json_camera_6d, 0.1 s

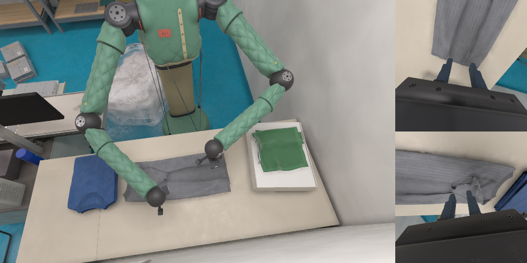R -210 329 1121, -12 16 98, -91 38 -17, 26. L 81 176 1136, 3 46 89, -25 -86 45, 40. Base. Camera 1313, -3 -46 -89
{"right": {"position": [-0.210, 0.329, 1.121], "rotation": [0.404, 0.909, -0.100, -0.907, 0.384, -0.171], "gripper": 0.026}, "left": {"position": [0.081, 0.176, 1.136], "rotation": [-0.968, 0.233, -0.092, -0.249, -0.858, 0.450], "gripper": 0.040}, "base": [0.000, 0.000, 0.000]}

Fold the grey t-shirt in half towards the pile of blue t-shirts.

{"right": {"position": [-0.211, 0.329, 1.121], "rotation": [0.404, 0.909, -0.101, -0.907, 0.384, -0.171], "gripper": 0.026}, "left": {"position": [0.081, 0.176, 1.136], "rotation": [-0.968, 0.233, -0.092, -0.249, -0.858, 0.450], "gripper": 0.040}, "base": [0.002, -0.009, 0.019]}
